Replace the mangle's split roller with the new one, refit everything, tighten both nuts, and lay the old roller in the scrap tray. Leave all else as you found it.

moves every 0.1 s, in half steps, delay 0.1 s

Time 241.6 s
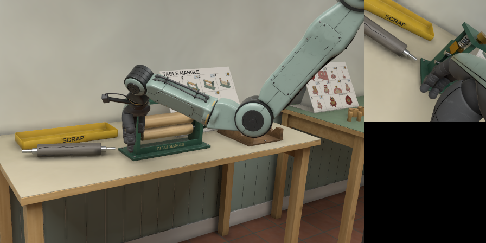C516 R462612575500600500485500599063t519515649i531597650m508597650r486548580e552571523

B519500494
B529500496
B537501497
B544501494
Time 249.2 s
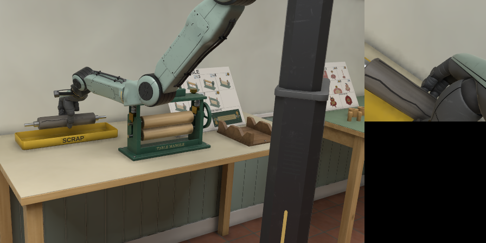C516 R389619658489598519450478584040t519527648i531586650m508586649r486551567e482564570

hold
hold
hold
hold
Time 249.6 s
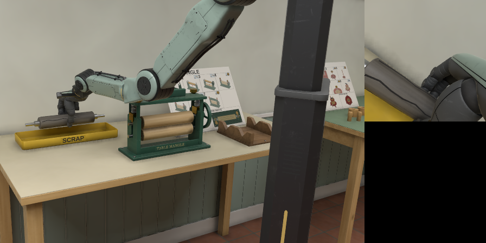C516 R388620662487597521447475581040t519527648i531586650m508586649r486551567e481562573

hold
hold
R501498498
hold
hold
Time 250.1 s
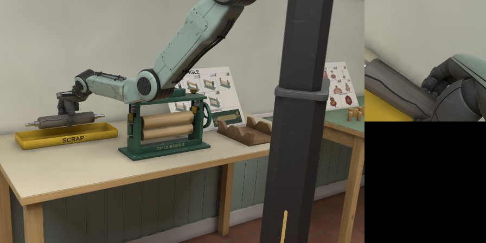C516 R388620662486597521447475581040t519527648i531586650m508586649r486551567e481562573

hold
R502514497501502503500
R504534493501504503500
R504546493
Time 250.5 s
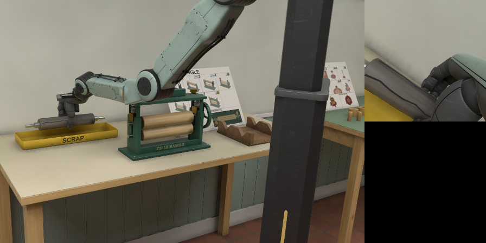C516 R388623662486597522448474582040t519527648i531586650m508586649r486551567e481562573

R501544498t502528492i499485497m499486496
R501528498t501510498i500495499m500495499
R501510498t500499500i500501500m500501500
R500498500
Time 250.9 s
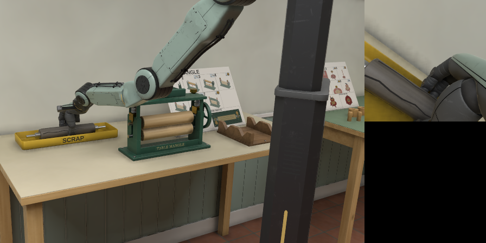C516 R389632661486597522449474582041t519526648i531586650m508586650r486551567e480561573

Ri500501500m500501500
Rt500500499i500501500
Rt500499500i500503500m500502500
Rt500493500i499507500m500507500r500499504
